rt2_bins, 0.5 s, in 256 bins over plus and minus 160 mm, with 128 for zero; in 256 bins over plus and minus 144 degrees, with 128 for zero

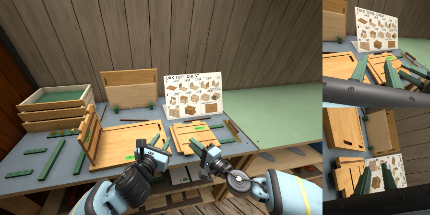R 505 -122 130, 82 56 -9, 8 5 100, 24. L 475 8 191, 92 -36 -15, -36 -93 2, 36. Base. Head 2 36. Camera 138 3 589, 81 3 -59, 4 -100 0

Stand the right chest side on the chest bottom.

0 113 76 70 127 129 113 199 128 128 128 128 128 128 172 128 128 128 128 128
